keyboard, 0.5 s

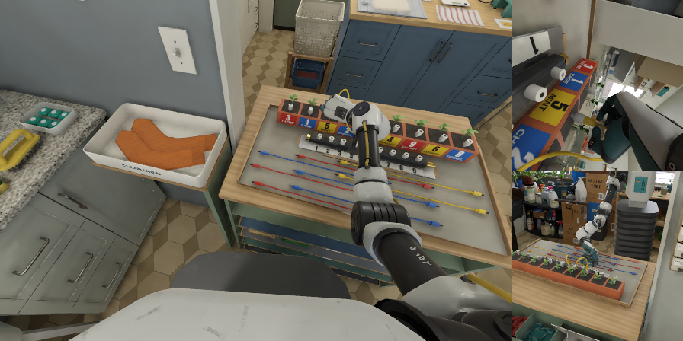R 293 553 646, 26 42 87, -95 -4 30, 4, tips 18 33 106, 19 60 107, 6 44 70, -10 41 62, -21 40 56. Base. Head 3 57. Camera 686, 0 84 54, 100 0 0

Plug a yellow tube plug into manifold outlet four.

> a18 r11 s67 e1 z7 thumb 0 0 -1 index -1 1 0 middle 0 -1 2 ring 0 0 3 little 0 0 2
